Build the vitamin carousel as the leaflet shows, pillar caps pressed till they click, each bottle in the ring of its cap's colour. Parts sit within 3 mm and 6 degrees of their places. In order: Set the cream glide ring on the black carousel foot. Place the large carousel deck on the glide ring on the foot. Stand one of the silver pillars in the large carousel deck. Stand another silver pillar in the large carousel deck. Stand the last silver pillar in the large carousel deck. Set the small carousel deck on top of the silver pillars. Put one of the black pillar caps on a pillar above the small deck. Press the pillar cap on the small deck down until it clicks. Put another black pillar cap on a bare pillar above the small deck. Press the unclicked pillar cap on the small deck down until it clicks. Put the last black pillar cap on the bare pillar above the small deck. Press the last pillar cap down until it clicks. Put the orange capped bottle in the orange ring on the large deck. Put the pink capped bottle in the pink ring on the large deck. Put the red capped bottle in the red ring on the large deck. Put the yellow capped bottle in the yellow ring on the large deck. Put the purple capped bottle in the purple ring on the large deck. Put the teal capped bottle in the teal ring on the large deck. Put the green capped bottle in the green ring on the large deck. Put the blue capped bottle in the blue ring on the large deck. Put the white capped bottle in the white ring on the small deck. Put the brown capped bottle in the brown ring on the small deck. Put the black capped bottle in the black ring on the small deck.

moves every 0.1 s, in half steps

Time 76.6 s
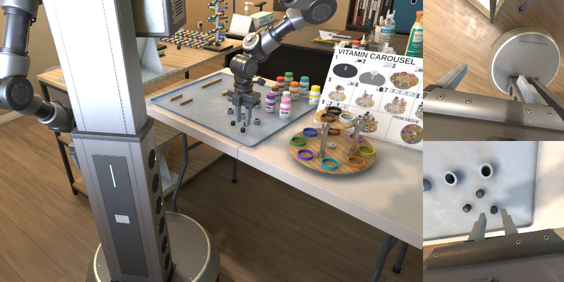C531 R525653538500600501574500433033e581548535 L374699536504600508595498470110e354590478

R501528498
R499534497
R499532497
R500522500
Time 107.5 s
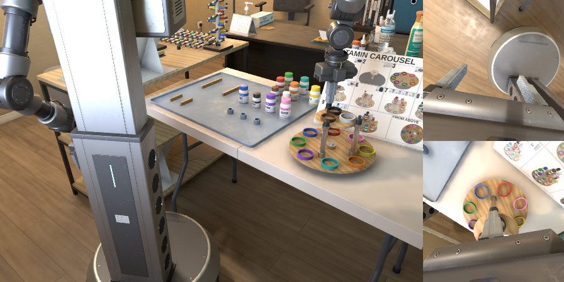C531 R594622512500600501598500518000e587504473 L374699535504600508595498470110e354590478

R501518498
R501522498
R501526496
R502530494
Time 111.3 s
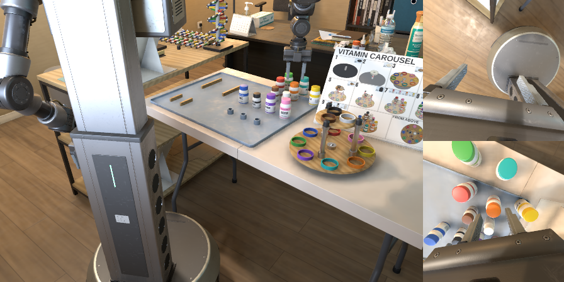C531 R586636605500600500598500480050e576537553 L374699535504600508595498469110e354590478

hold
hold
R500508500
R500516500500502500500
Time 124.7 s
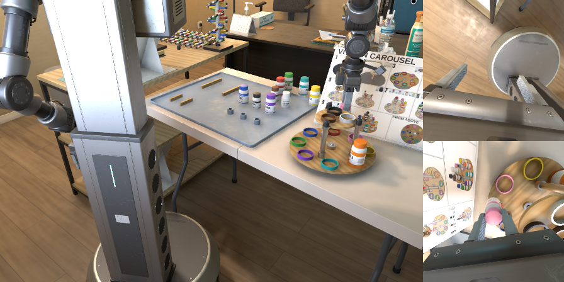C531 R612631516500600500479500402033e589514482 L374699535504600508595498470110e354590478

R545508430e497496482
R529514455
R515514478
hold
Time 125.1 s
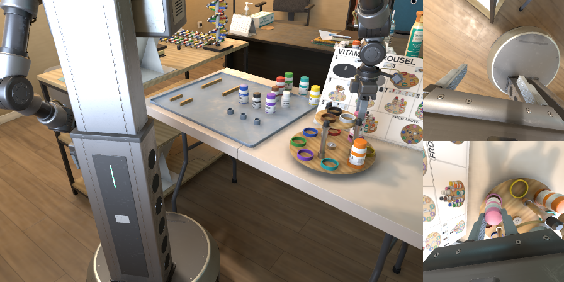C531 R619633506500600500479500402033e589514480 L374699535504600508595499469110e354590479

hold
hold
hold
hold
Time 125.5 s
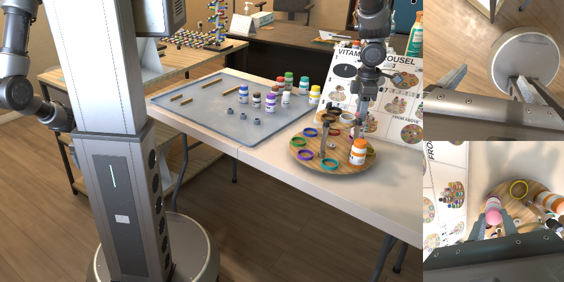C531 R619633506501600500479500402033e589514480 L374699535504600508595498469110e354590479

R500502500
R500506500499500502500
R500508500
R500510500
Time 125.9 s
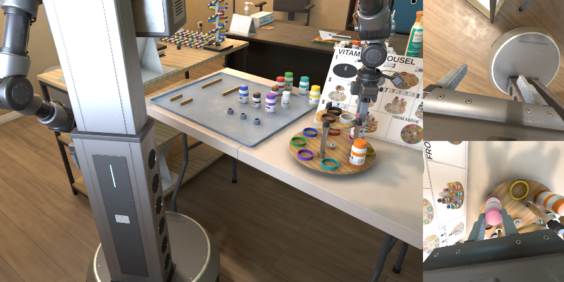C531 R619635506500600500479500402033e589515482 L374699535504600508595498470110e354590479

R498512499
R498512499e507500517
R498512499500500500512
R498510499
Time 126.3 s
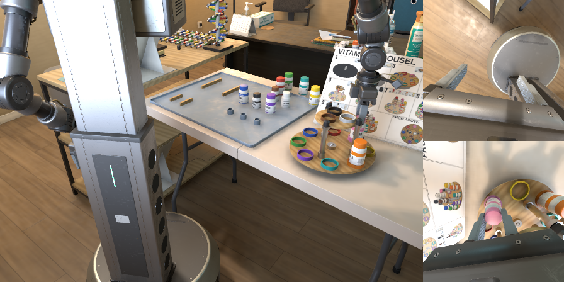C531 R619637506500600499479499402033e590515485 L374699535504600508595499469110e354590479

R499506502
hold
hold
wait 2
R500498500
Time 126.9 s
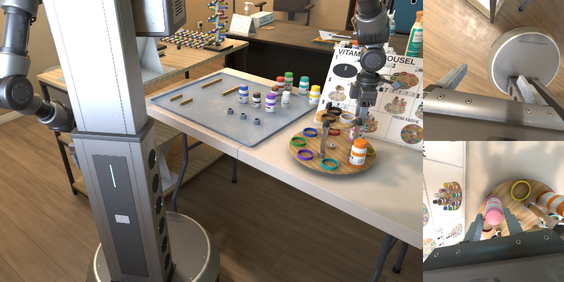C531 R619638506500600500479500402045e590515485 L374699535504600508595498469110e354590479

R499488502
R496472505
R486450523502498501500
R474438544500496500500
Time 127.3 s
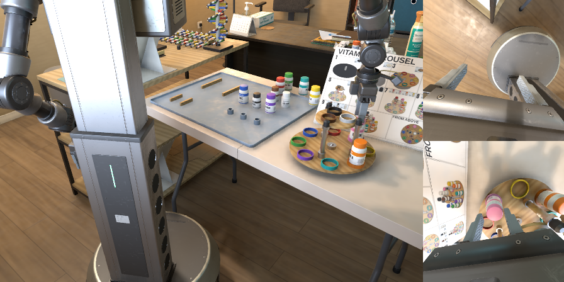C531 R618633507500600500480500402045e590513482 L374699536504600508595499470110e354590479

R459440571500494500500
R448456591500494500500
R442472604500492500500
R441484607500492500504
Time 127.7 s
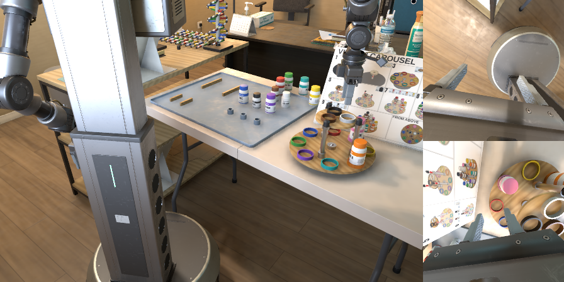C531 R609624522500600500483500401045e589512482 L374699535504600508595498470110e354590479

R443488608499492502500
R445490609499494502500
R447490609500494500500
R446492611500494500500
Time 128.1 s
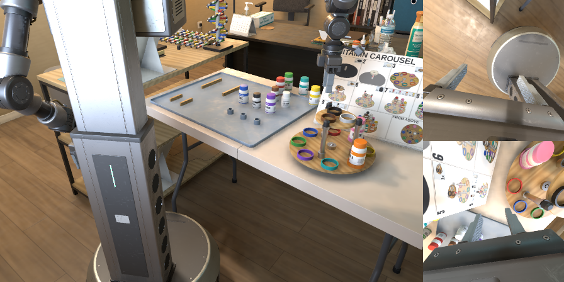C531 R599622543500600500488500401049e592516494 L374699535504600508595499470110e354590479

R450492612500494500500
R451492615500492500500
R456492614500492500500
R460492613500494500500
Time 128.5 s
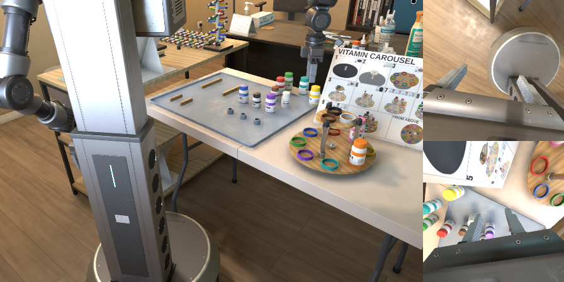C531 R589620564500600500493500400049e592520512 L374699536504600508595499469110e354590479

R462494614500494500500
R463496616500494500500
R467496620500492500500
R471496621500492500500e464508615
